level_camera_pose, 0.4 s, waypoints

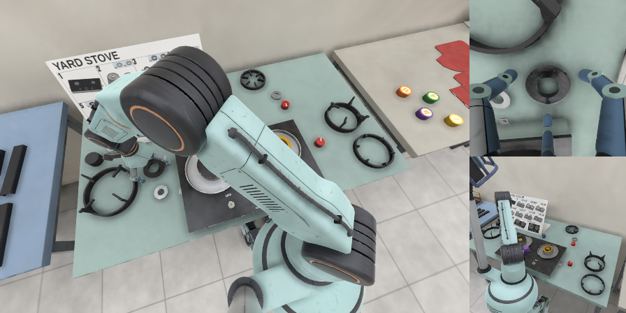R -326 633 244, 1 100 0, 35 -1 94, 109, tips 0 -62 147, 54 31 147, -54 31 147. Base. Head -17 66. Camera 664, 0 91 41, 100 0 0
R418658311501600500535499594109t500500500i500500500m500500500 B500500500 E500500

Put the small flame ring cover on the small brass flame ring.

R419663311501600500535500594109t500499500 E499499
